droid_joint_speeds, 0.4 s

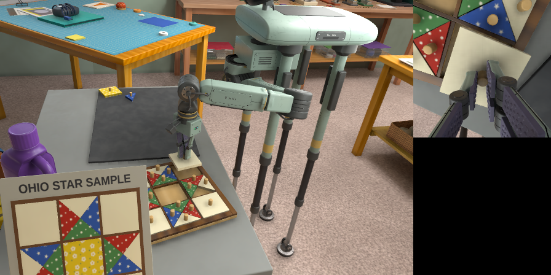R joints -107 101 77 117 74 96 -45, 509 304 87, 0 0 -100, 54 -84 0, 10. Torso joints 571. Base. Camera 716 1226 750, -24 -81 -53, -97 24 7

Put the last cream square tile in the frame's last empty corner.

[-0.04, 0.00, 0.02, -0.03, 0.00, -0.01, 0.04, 1.00, -0.001, 0.000, 0.000, 0.000]
